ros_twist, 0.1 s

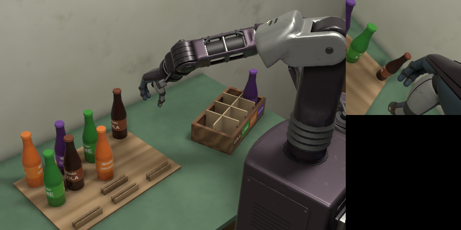R 579 -208 218, 6 -5 -100, 100 -1 6, 36, tips 13 15 104, 20 64 105, 5 64 106, -8 34 56, -18 33 50. Base. Camera -159 553 915, 54 -62 -58, -75 -67 1

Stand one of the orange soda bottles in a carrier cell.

twist: {linear: {x: 0.054, y: 0.238, z: -0.002}, angular: {x: 0.00, y: 0.00, z: 0.00}}
gripper: {position: 0.036}
thumb: {thumb_x: 0.000, thumb_y: 0.000, thumb_z: 0.000}
index: {index_x: 0.000, index_y: 0.000, index_z: 0.000}
middle: {middle_x: 0.000, middle_y: 0.000, middle_z: 0.000}
ring: {ring_x: 0.000, ring_y: 0.000, ring_z: 0.000}
little: {little_x: 0.000, little_y: 0.000, little_z: 0.000}
cmd_vel: {linear: {x: 0.000, y: 0.000}, angular: {z: 0.00}}
